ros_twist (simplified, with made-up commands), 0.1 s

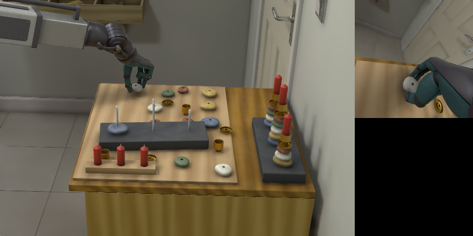R 665 257 836, -1 -1 -100, 71 71 -1, 36, tips 15 19 122, 24 70 123, 6 69 122, -8 28 67, -17 31 58. Base. Camera 572 -1483 1667, 12 87 -48, 99 -12 3

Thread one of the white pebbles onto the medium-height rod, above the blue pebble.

twist: {linear: {x: -0.036, y: -0.157, z: 0.090}, angular: {x: 0.00, y: 0.00, z: 0.00}}
gripper: {position: 0.021}
thumb: {thumb_x: 0.000, thumb_y: 0.000, thumb_z: 0.000}
index: {index_x: 0.000, index_y: 0.000, index_z: 0.000}
middle: {middle_x: 0.000, middle_y: 0.000, middle_z: 0.000}
ring: {ring_x: 0.000, ring_y: 0.000, ring_z: 0.000}
little: {little_x: 0.000, little_y: 0.000, little_z: 0.000}
cmd_vel: {linear: {x: 0.000, y: 0.000}, angular: {z: 0.00}}
